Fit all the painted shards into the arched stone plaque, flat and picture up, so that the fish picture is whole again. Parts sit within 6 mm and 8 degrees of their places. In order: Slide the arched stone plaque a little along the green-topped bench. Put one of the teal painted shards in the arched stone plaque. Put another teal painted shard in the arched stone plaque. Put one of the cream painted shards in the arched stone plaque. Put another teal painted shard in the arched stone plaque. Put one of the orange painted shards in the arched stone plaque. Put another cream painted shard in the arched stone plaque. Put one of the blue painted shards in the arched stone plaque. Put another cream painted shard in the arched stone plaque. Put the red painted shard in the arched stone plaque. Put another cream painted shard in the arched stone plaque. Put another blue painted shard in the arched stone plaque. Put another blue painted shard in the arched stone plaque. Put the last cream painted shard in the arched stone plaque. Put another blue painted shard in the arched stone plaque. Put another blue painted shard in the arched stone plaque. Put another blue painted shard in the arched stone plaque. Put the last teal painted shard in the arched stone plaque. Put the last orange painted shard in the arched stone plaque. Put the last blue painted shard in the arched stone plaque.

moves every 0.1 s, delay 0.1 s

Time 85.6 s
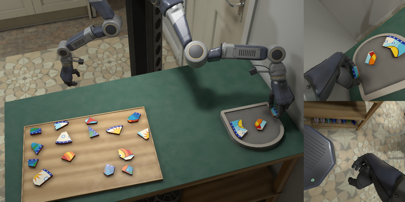C547 R386857627527583550461556427031t515523624i521570625m504570625r488570622l472573609e446762625 L618774492500600500471500596023t514480624i515427625m507456567r490458559l478460554e538729528

L497502500t501494499
L499503501
L499507501
L499509502
L500507502
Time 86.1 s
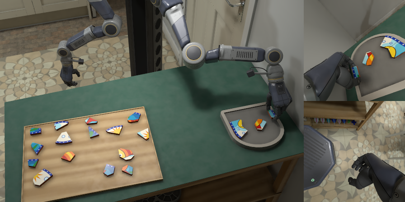C547 R386857627527583550461556427031t515523624i521570625m504570625r488570622l472573609e446762625 L616777492500600500471500596023t515480624i515427625m507456567r490458559l478460554e537730528

L500504501
L500501501
L500500501t501496500i501504500
Lt500499500i500501500
Lt500501500i500499500
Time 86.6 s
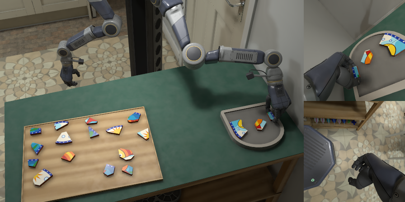C547 R386857627527583550461556427031t515523624i521570625m504570625r488570622l472573609e446762625 L616780492500600500471500596023t515480624i515427626m507456567r490458559l478460554e537731528

Lt500502500i500498500
L499499501t500503500i500497500
Lt500503500i500497500
Li500497500m500500502r500500502l500500501
Lm500500503r500501503l500501502
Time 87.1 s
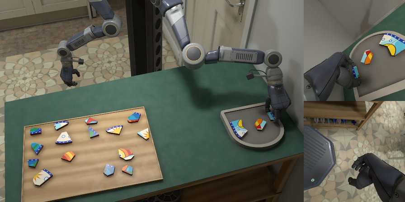C547 R386857627527583550461556427031t515523624i521570625m504570625r488570622l472573609e446762625 L616780492500600500471500596029t515483624i515423626m507456567r490458559l478460554e537731528

Lt500501500m500500505r500501505l501501504
Lr500502503l501501504
Lm499500503r500500502
Lr500500502
Lm500500501l500500501
Lm500500501
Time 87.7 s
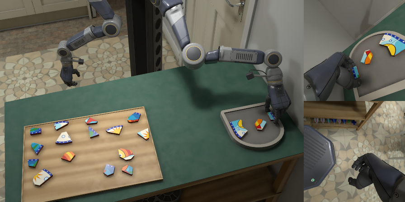C547 R386857627527583550461556427031t515523624i521570625m504570625r488570622l472573609e446762625 L616780492500600500471500596030t515484624i515422626m506456573r490460565l479461559e537731528

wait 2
L500495501
L500491501
L500488502
L498486501t500501500i500499500
L492486500
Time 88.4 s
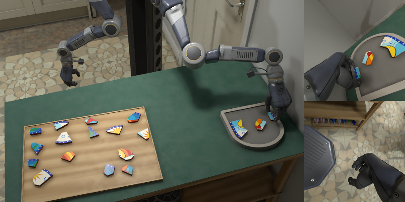C547 R386857627527583550461556427031t515523624i521570625m504570625r488570622l472573609e446762625 L616776492500600500471500596030t515484624i515422626m506457574r490460566l479461559e537730528

L483487498500501500500
L468490494500502500500e473504491
L454494490500503500500e460508491
L443497488500504500500e452513495
L438498488500504501500e448514500
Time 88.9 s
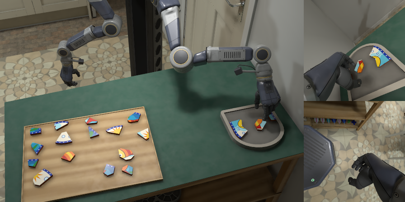C547 R386856627527583550461556427031t515523624i521570625m504570625r488570622l472573609e446762625 L600771488501600500475500597031t515485624i515421626m506456574r490460566l479461559e525732524

L436499487500504501500e448514504
L436500487500504501500e448513509
L436500487500504500500e450511513
L436499487500504500500e452509516
L436499487501504501500e455508519
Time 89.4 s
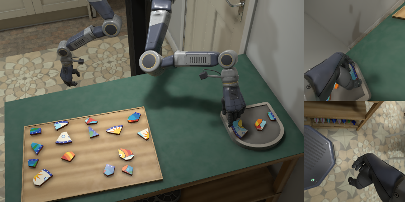C547 R386856627527583550461556427031t515523624i521570625m504570625r488570622l472573609e446762625 L565771480501600499482501598031t515485624i515421626m506456574r490460566l479461559e496739528

L436499487501504501500e458506522
L436499486500505500500e461504524
L436500486500505500500e464504525
L435499486500504501500e467502525
L436499487500504501500e471500525
